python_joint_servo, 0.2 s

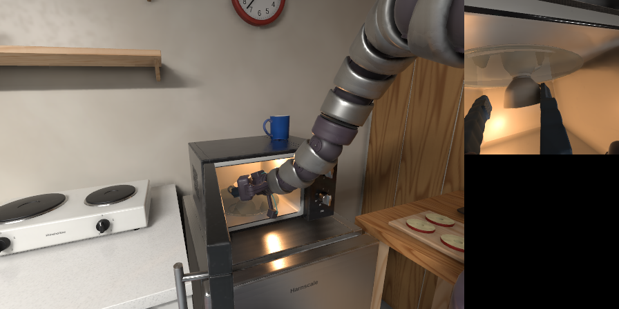R joints -60 21 27 26 -48 -15 -13, 511 561 946, 39 81 -44, -90 43 0, 116. Torso joints 295. Camera -154 223 1274, 86 45 -23, 45 -89 -4
arm.servo_j([-1.052, 0.366, 0.473, 0.446, -0.838, -0.255, -0.230])
arm.gripper.move(0.116)
torso.move(0.295)

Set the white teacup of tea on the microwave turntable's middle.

pass
